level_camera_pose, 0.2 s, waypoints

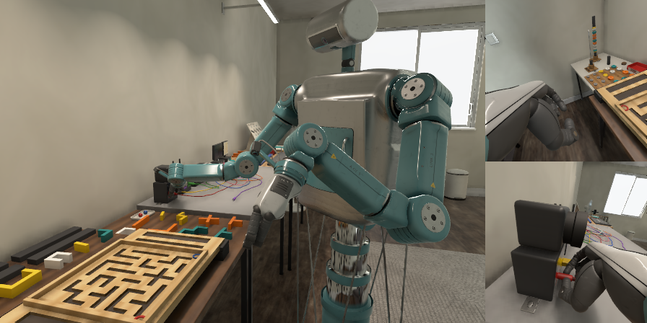R -319 402 1390, -46 82 35, 43 -14 89, 0, tips 14 37 106, 19 57 110, 6 45 63. L 8 246 537, -42 91 8, 19 0 98, 10, tips 17 -29 106, 17 -65 108, 7 -44 74. Base. Camera 436, 0 18 98, 100 0 0
R420601597454582535543486589000t500500500i500500500m500500500 L502562384458591508519500598010t500500500i500500500m500500500 B500500500

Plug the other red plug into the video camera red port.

R420601597454582534543486589002t500498500i499502500 Lt500499500
